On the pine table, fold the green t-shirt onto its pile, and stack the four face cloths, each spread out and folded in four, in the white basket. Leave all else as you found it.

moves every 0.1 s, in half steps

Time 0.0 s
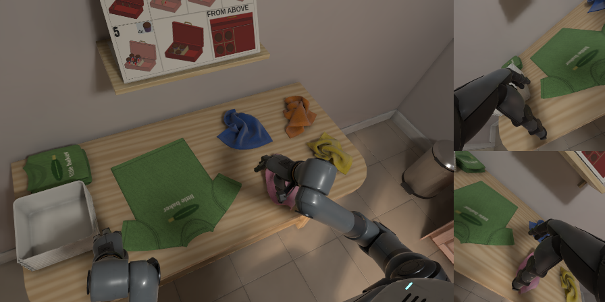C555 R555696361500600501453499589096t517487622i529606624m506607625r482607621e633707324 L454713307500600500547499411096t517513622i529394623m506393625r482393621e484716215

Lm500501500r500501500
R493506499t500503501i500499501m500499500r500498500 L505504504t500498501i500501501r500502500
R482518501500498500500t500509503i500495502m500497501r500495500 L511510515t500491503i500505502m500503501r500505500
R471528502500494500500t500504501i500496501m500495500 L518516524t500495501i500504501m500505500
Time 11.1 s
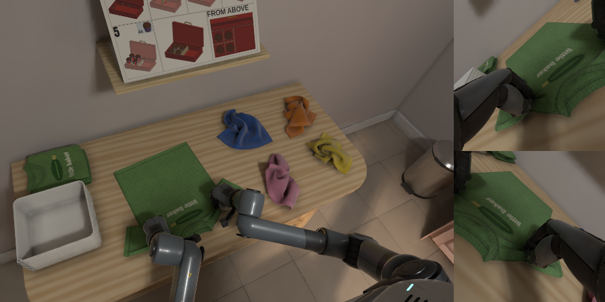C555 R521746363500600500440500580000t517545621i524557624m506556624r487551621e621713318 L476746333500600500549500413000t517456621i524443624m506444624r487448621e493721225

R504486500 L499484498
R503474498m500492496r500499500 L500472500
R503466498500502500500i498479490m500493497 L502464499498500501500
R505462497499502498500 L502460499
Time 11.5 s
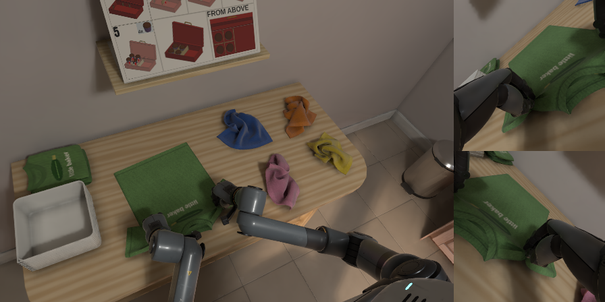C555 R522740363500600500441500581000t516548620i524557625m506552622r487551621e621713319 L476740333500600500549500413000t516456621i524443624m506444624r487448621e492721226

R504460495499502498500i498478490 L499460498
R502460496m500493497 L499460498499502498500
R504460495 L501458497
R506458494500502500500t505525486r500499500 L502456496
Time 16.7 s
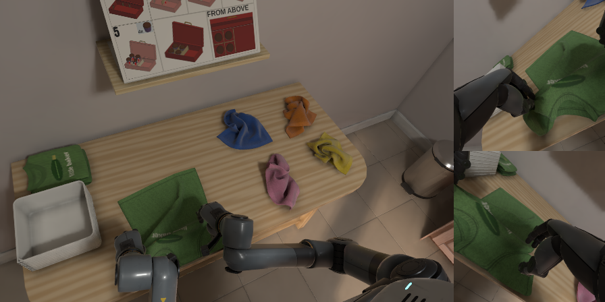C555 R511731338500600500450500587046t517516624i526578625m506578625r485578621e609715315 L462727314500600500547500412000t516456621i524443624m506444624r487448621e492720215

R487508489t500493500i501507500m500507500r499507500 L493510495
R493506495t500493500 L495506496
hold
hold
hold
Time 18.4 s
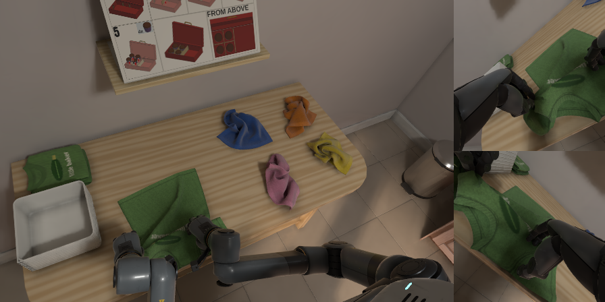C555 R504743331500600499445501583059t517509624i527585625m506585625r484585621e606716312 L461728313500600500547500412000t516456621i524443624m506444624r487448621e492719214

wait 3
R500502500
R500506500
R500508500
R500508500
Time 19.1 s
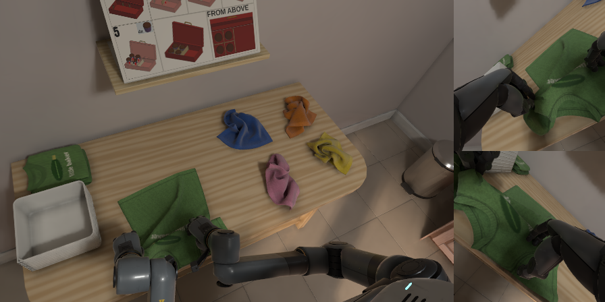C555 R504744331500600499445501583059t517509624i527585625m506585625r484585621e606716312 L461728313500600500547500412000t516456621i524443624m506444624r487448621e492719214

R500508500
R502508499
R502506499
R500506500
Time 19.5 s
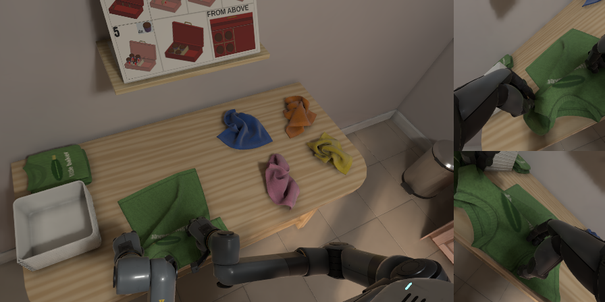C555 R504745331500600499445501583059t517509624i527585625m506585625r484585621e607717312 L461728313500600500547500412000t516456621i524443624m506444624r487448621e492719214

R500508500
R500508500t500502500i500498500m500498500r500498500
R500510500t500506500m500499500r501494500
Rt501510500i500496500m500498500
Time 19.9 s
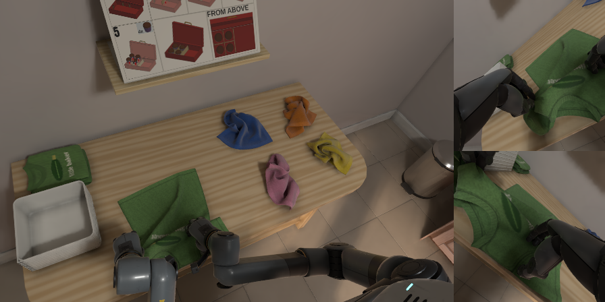C555 R504746331499600500445500583057t517511624i527584625m506584624r484583621e607717312 L462728313500600500547500412000t516456621i524443624m506444624r487448621e492719214

R502508499t501511499i500495500m500497500r500495500
Rt501510499i500494500m500496500r500497500
Rt501512498i499491499m500494500r500497500
R502508499499500498500t500509499m500494500r500496500
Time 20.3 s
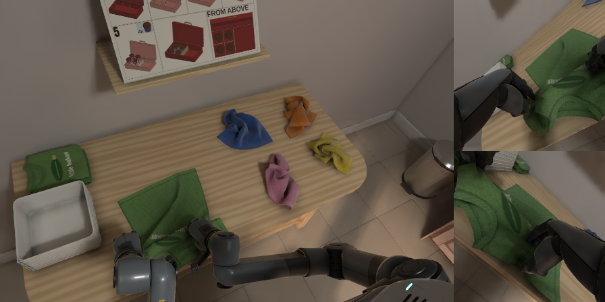C555 R504746331499600500445500583041t518523623i526579625m506581624r485578621e607717312 L462728313500600500547500412000t516456621i524443624m506444624r487448621e492719214

Rt500505499m500495500r500495500
Rt500501500i500497500m500496500r500494500
Rt500498501
R502508499m500498501r500497500
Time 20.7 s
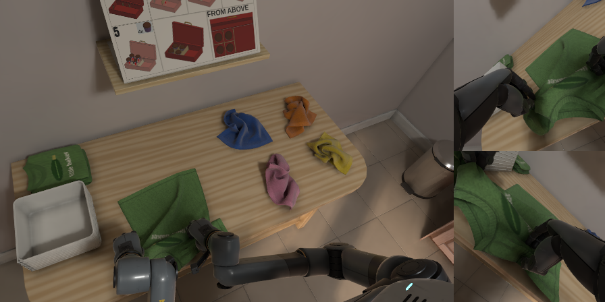C555 R504746331499600500445499583031t518527622i526574624m506576623r485572621e607717312 L462728313500600500547500412000t516456621i524443624m506444624r487448621e492719214

Rm500498501r500498500
Rt500501500i500497500m500497500r500498500
Rt500506499i500494500m500496500r500498500
Rt500511497i499492499m500495499
Rt501519494i499488498m500493499r500498500
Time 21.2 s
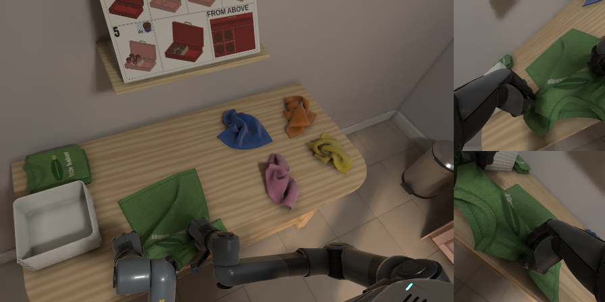C555 R504746331499600500445499583023t518531622i526570624m506571623r485569621e607717312 L462728313500600500547500412000t516456621i524443624m506444624r487448621e492719214

Rt502520493i499487497m500492499r500497500
Rt502514495r500497500
Rt501507499i499493499m500495500r500496500
R502508499t500505499r500496500
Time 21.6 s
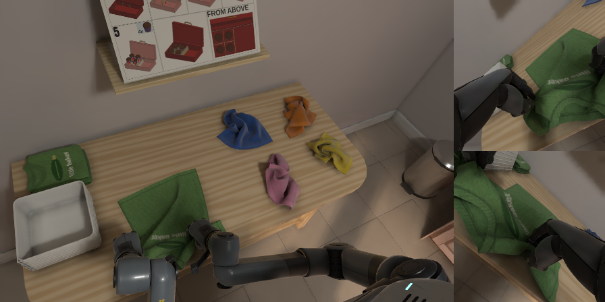C555 R504746331500600500445500583003t518544618i525562623m506565623r486565621e607717312 L462728313500600500547500412000t516456621i524443624m506444624r487448621e492719214

Rt501508497i499492498m500495499r500496500
Rt501508497m500495499r500496500
Rt501510496i499490497m500495499
Rt501514494i499488496m500494498
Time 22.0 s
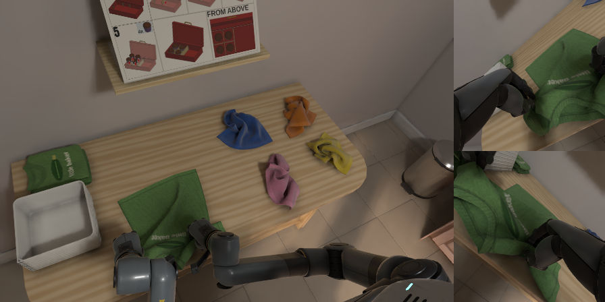C555 R504746331499600500445499583002t518544619i525561623m506563623r486561621e607717312 L462728313500600500547500412000t516456621i524443624m506444624r487448621e492719214

Rt502518492i499485495m500492498r500498500
Rt503521490i499483494m500491497
Rt503521489
Rt503522489i498482493m500490497r500498499
R503508501i498481493
Rt503523488r500498500
Ri498480492m500489496r500498500
Rt503524488r500498500
Rr500498500
Rt503524487m500489496
hold
Rt503524487i498479492r500498499
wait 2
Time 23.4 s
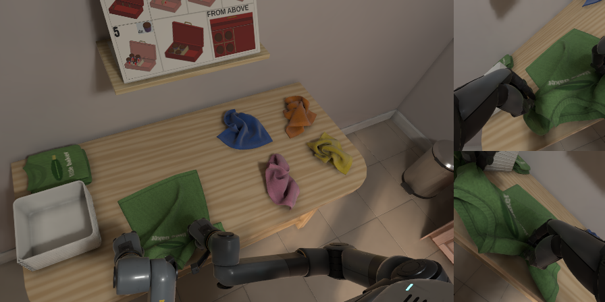C555 R504746331499600500445499583001t518544620i525561625m506561624r487557621e607717312 L462728313500600500547500412000t516456621i524443624m506444624r487448621e492719214

R504502502t503525486m500488495 L501498502
R507492505i498479491 L504496502
R510482506r500498500 L504492502
R512474505t503526486 L505490502500502500500
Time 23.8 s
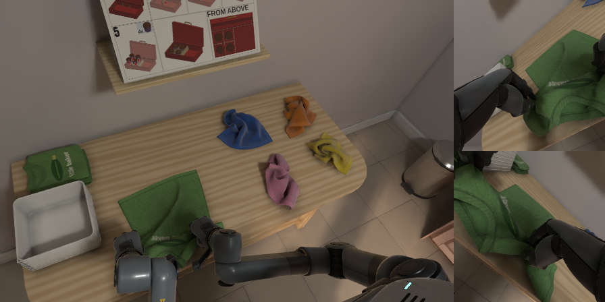C555 R506743332500600500445500583001t518544620i525561625m506561624r487556621e607717312 L462727313500600500547500412000t516456621i524443624m506444624r487448621e492720214

R515470506 L508488502
R514466508499498498500 L508488502
R515464510i498478491 L506488503
R514462508 L506486503497502499500
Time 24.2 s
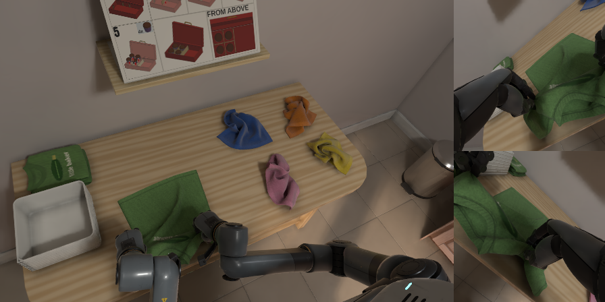C555 R509736334501600499444501583001t518544620i525561625m506561624r487555621e608716313 L464724314500600500546500411000t516456621i524443624m506444624r487448621e492719216

R516462507 L509486504
R516462507 L509484504
R516462507 L511482503
R517462509 L511478503
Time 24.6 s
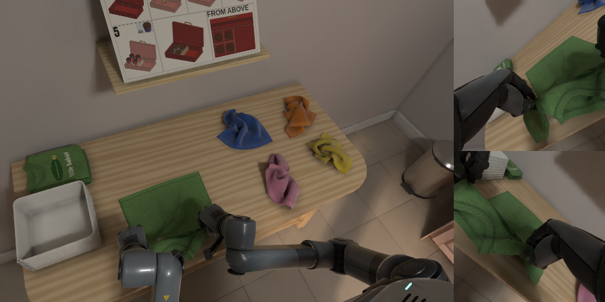C555 R512728335500600499444501583001t518544620i525561625m506561624r487555621e609715315 L466720315500600499545499411000t516456621i524443624m506444624r487448621e490719218

R517460509e500492516 L512474505
R518458511 L515470506
R519456510 L515466506500502500500
R519454510 L517462506
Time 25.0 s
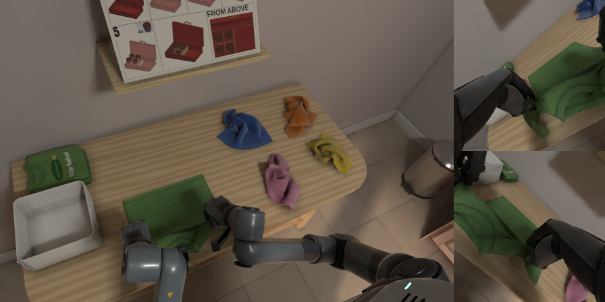C555 R516718337500600499444501583001t518544620i525561625m506561624r487555621e609714317 L469714316500600499545500410000t516456621i524443624m506444624r487448621e489719223

R518452508m500488495 L517460506
R519452510 L517460506
R519452510 L517458506
R518452511502502499500 L517456506
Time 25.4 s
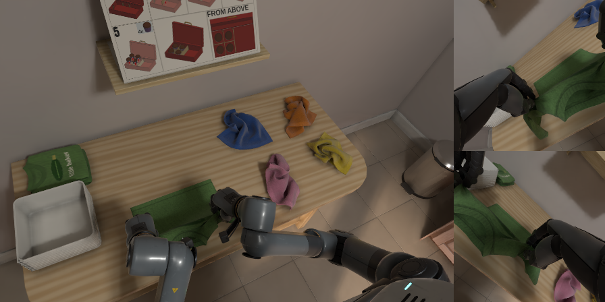C555 R520708340500600499445501583001t518544620i525561625m506561625r487555621e607712320 L473705317500600499544500410000t516456621i524443624m506444624r487448621e486718230

R518452511 L517456506
R519454510 L516456505
R519454510e489484518 L516456505500502500500
R517456509e500472537 L516458505
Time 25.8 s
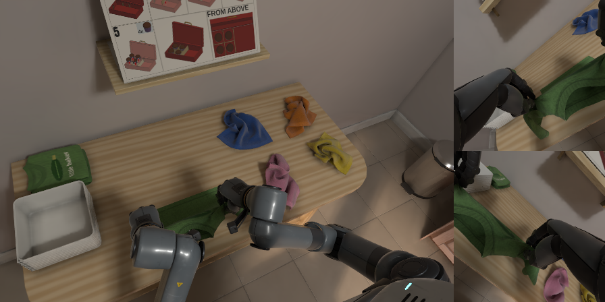C555 R524698342500600499445501584001t518544620i525561625m506561625r487555621e605710323 L476695318500600500544500410000t516456621i524443624m506444624r487448621e484716239

R514458508e523444570 L515460506e472478527
R516460507499502498500e533430578 L513462507e442460507
R516460507e529432567 L511462503e426448496
R513460507e522440552 L512464500e431448496
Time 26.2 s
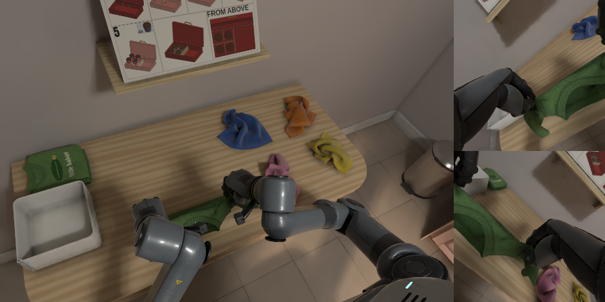C555 R527689343501600499446501584001t518544620i525561625m506561625r487555621e610697337 L479687319499600499544500410000t516456621i524443624m506444624r487448621e473708242

R512460505500502500500e518442545 L512462500e440448500
R512460505e517444539 L511460503501502497500e447446504
R513460507e516446532 L511460503e453446506
R513460507e513448527 L513460502e460446507
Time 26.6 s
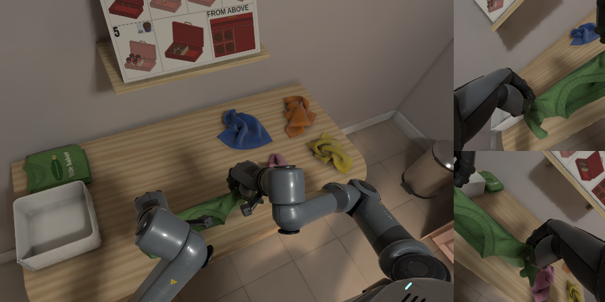C555 R529680344501600499447501584001t518544620i525561625m506561625r487555621e614685345 L481679320500600499543499410000t516456621i524443624m506444624r487448621e461696243

R512460505500502500500e513450523 L512460500e465448508
R513460502e512452521 L510462501e470450508
R511462503e510456517 L510462501500502500500e473454509
R511464503499502498500e508460514 L510464501e478456510
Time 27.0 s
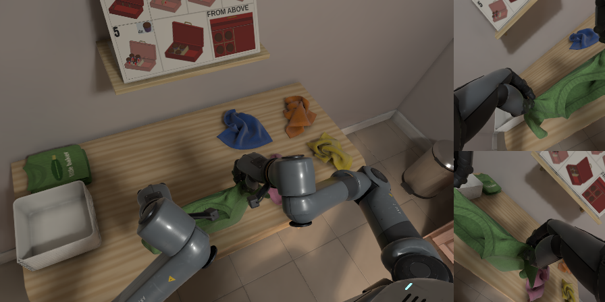C555 R532672345500600499447501585001t518544620i525561625m506561625r487555621e616675350 L484671320500600499543499409000t516456621i524443624m506444624r487448621e455685245

R509468504e507462512 L508466502e482460508
R509470504e510466510 L507470501e485464506
R508472502e508470507 L507472501e486468508
R508474502500502500500e507474508 L506476499e490472506
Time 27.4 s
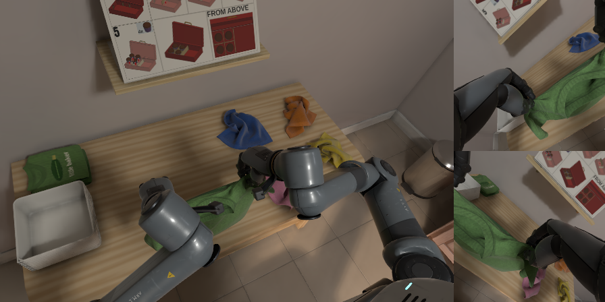C555 R534665345501600499448501585001t518544620i525561625m506561625r487555621e618667352 L485664320500600499542499409000t516456621i524443624m506444624r487448621e451677246

R505480502e507476505 L504480500e491478505
R505486502e509478504 L503484501e495484503
R503490501 L503490501
hold
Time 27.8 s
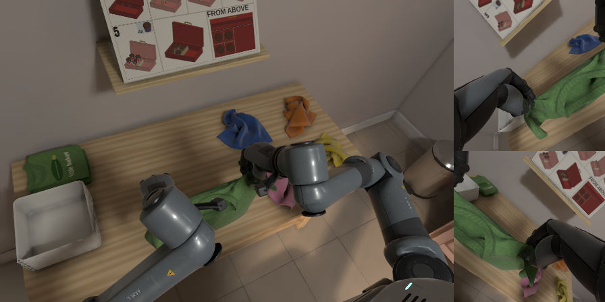C555 R534663346501600499449501586001t518544620i525561625m506561625r487555621e619663353 L486662320500600499543499409000t516456621i524443624m506444624r487448621e450673248

hold
hold
hold
R499506503e509496500 L499508503e494498490
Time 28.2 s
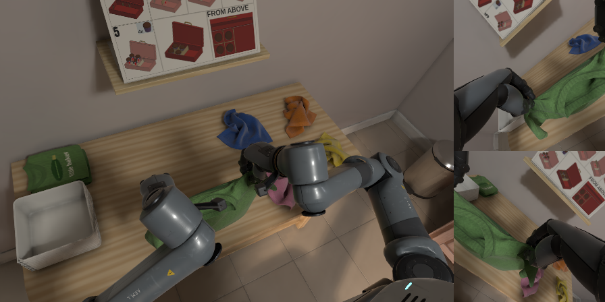C555 R534663346501600499449501586001t518544620i525561625m506561625r487555621e619663353 L486662321500600499542499409000t516456621i524443624m506444624r487448621e450673248

R497512506503500501500e516490500 L497514506501502502500e491492480
R495518512e518490499 L494520510e489486472
R492520514e518492499 L493524513e487480468
R490522515e516492500 L493524516502500499500e489480472
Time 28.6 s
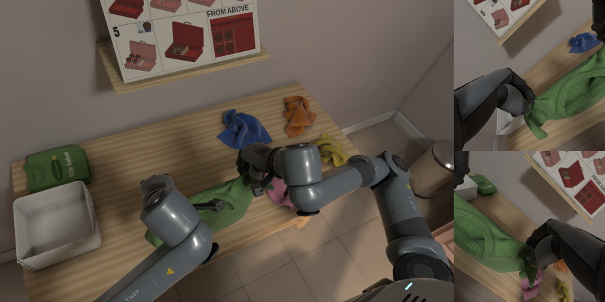C555 R533667348501600500449500586001t518544620i525561625m506561625r487555621e622661353 L485667323500600500542500409000t516456621i524443624m506444624r487448621e448670243

R491520517e516490500 L491522517e495490482
R491516521e516484500 L489520520
R489514522e512490500 L488516523
R487514526e500498500 L487514526
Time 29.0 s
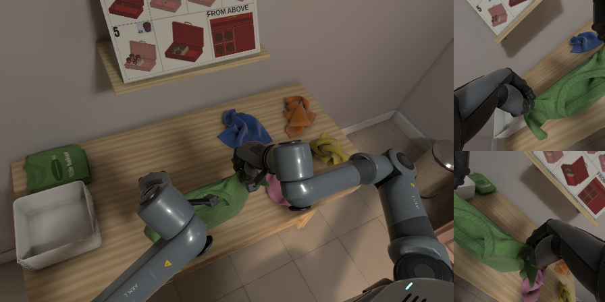C555 R530670353500600500449500586001t518544620i525561625m506561625r487555621e625658353 L483671328500600500542500409000t516456621i524443624m506444624r487448621e447669240

R484514529 L486514528
R483514530501502502500 L484512532
R482514533 L482512533500498500500
R482514533 L482514533
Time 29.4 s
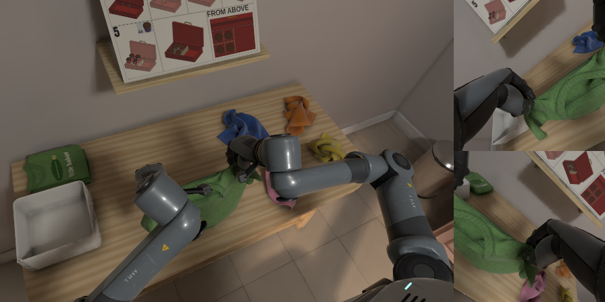C555 R527673360500600501449500586001t518544620i525561625m506561625r487555621e624659353 L479674335500600500542500409000t516456621i524443624m506444624r487448621e448670243

R482514533 L483514535
R484514532500502500500 L482514533501498502500
R483516530 L483516530
R484520529 L484520529
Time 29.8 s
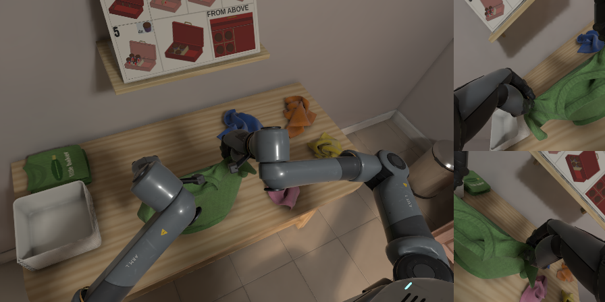C555 R523677367500600500450500587001t518544620i525561625m506561625r487555621e621660353 L475677342500600500543500410000t516456621i524443624m506444624r487448621e449670247

R484524529 L484524529
R484528529 L484528529
R483532530501502502500 L484532532503498501500
R484536532 L484536532
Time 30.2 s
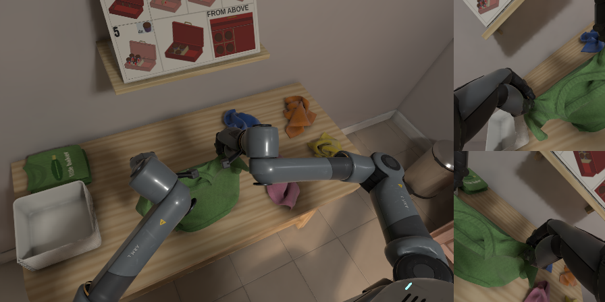C555 R519683374500600501451499587001t518544620i525561625m506561625r487555621e620662353 L472684349499600501544501410000t516456621i524443624m506444624r487448621e450672249

R484538532504500502500 L483538530503500501500e510524506
R484538529504500502500e493524495 L484538529504500502500
R484538528504502502500 L486538528
R485538527 L485538527503498501500
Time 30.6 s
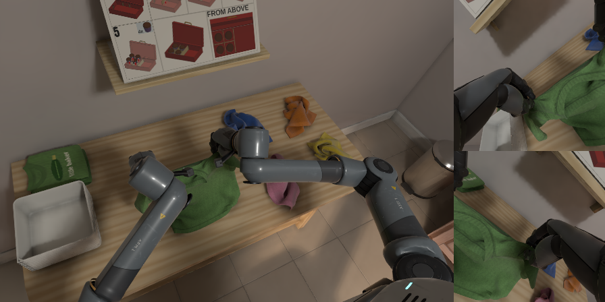C555 R516692380499600503451497587001t518544620i525561625m506561625r487555621e617667352 L468692355498600502544503410000t516456621i524443624m506444624r487448621e452676251

R487536526503500501500r500499500 L487536526503498501500
R488530523504500502500 L488532523504500502500
R490528519 L490528519
R493522516 L491522517503500501500
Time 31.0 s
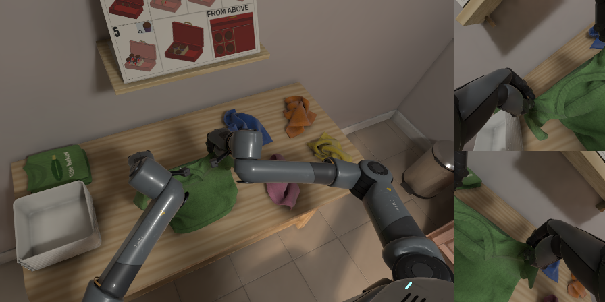C555 R513699385498600504451495587001t518544620i525561625m506561625r487554621e616670351 L466699360498600504544505410000t516456621i524443624m506444624r487448621e454679252

R493518513 L493516513
L497508506
hold
R500500500501500502500
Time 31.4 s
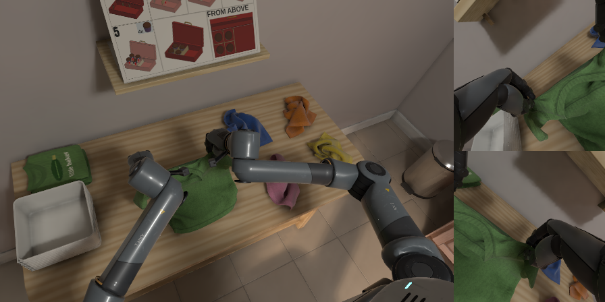C555 R513700387498600505451495587001t518544620i525561625m506561625r487554621e615670351 L465701362498600504544505410000t516456621i524443624m506444624r487448621e454680253

R500500500
L500500500
hold
hold
hold
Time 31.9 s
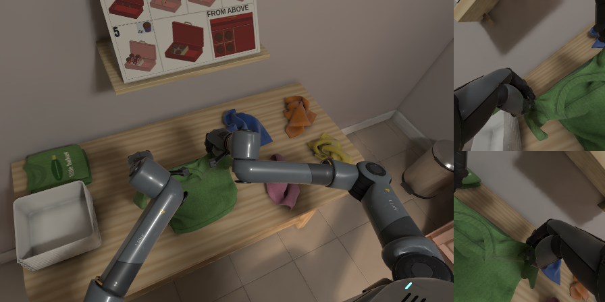C555 R513701387497600505452494587001t518544620i525561625m506561625r487554621e615671351 L465701362498600505544505410000t516456621i524443624m506444624r487448621e454680253

hold
hold
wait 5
R496506505 L494506506501498502500
R492516509 L491516512503498501500
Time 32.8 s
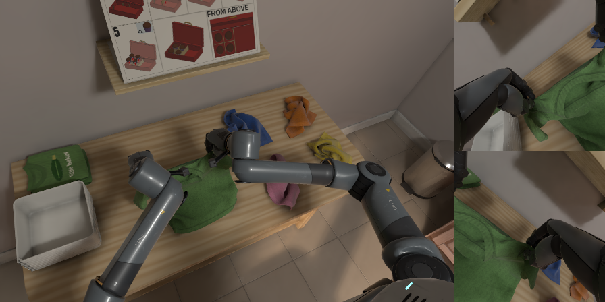C555 R512701387497600505452494587001t518544620i525561625m506561625r487554621e615671351 L465701362497600505545506411000t516456621i524443624m506444624r487448621e455680253

R487524517503500501500 L488524519503498501500
R484528521 L482528522
R482530522504502502500 L480530525503498501500
R481532522 L481534527
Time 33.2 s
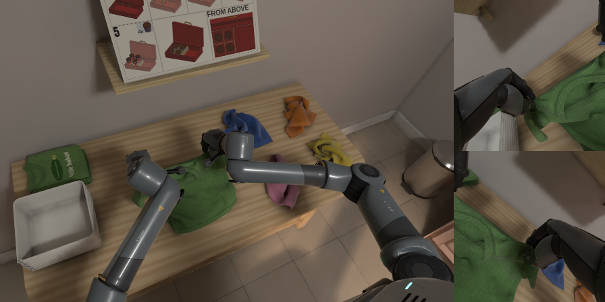C555 R509707391497600507452493587001t518544620i525561625m506561625r487554621e612673350 L461707367497600506546507411000t516456621i524443624m506444624r487448621e456681255

R482534524504500502500 L481534527504498502500
R482534524 L479534528504498502500
R482534524504500502500 L479534528504498502500
R482530524e480504497 L481530527
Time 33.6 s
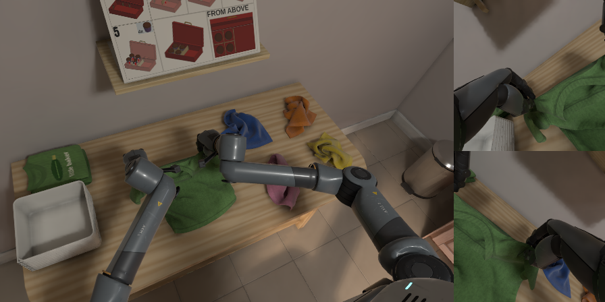C555 R505714397496600508452490587001t518544620i525561625m506561625r487554621e607675349 L457714373495600508547510412000t516456621i524443624m506444624r487448621e459683258

R482528524504500502500e480502497 L482530524504500502500
R482524522504500502500 L481526522505500502500
R484526521504500502500 L482526524505500502500
R482526522505500504500 L482526524505500502500
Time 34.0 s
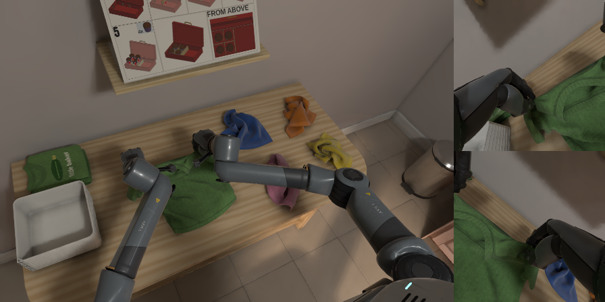C555 R501720402494599511452488587001t518544620i525561625m506561625r487554621e603676348 L453721379494599511547512413000t516456621i524443624m506444624r487448621e461685261

R483526523505498504500 L482526524505500504500
R483526523504498502500 L482526524505500504500
R484524521505500502500 L483524523505500502500
R484524521506500503500 L482524522505500502500
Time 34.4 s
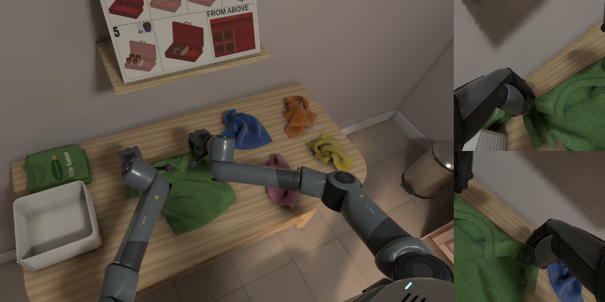C555 R497726407493599514452484586001t518544620i525561625m506561625r487554621e598678346 L449726384493599514546516413000t516456621i524443624m506444624r487448621e464686265

R483524519505498504500 L484524521504500502500
R486522520504498502500 L484522521504500502500
R486520520504500502500 L484520521505500504500
R484520521505500504500 L486522520506500503500
